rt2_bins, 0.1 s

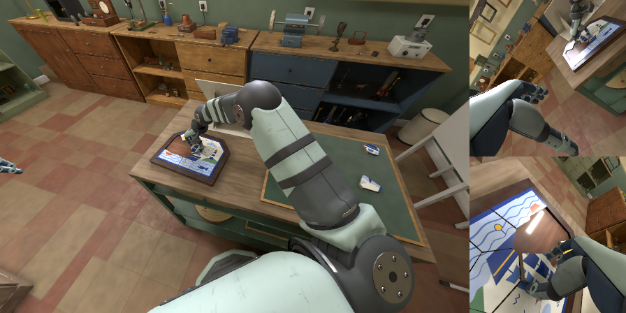R 614 -35 32, -12 -8 -99, 75 64 -15, 30, tips 13 10 104, 13 68 105, 5 38 52, -8 36 47. L 424 378 274, 1 0 -100, -87 50 -1, 81, tips 13 10 103, 18 -89 104, 3 -90 105, -11 -90 102. Base. Head -21 53. Camera 121 -26 565, 56 -22 -80, -37 -93 0

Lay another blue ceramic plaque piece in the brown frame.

0 128 128 128 128 128 128 207 128 124 128 128 131 129 128 128 128 128 128 128 128 128 128 128 128 128 0 128 128 128 128 128 128 128 128 128 128 128 128 128 128 128 128 128
